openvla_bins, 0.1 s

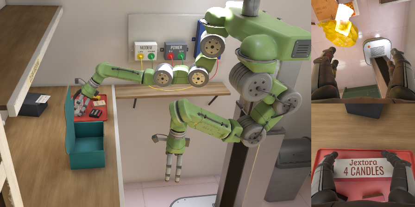R -423 11 1588, -64 72 27, -21 -50 84, 105, tips 18 -69 148, 18 52 149, -18 84 140, -18 -82 141. L 64 240 1161, -10 85 52, 4 -52 85, 126, tips 18 74 147, 18 -74 147, -18 -74 147, -18 74 147. Base. Camera 851, 5 -86 -50

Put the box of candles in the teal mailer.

130 124 122 128 128 128 212 128 128 128 128 128 128 128 128 128 128 128 128 128 128 128 128 128 128 255 128 128 128 128 128 128 128 128 128 128 128 128 128 128 128
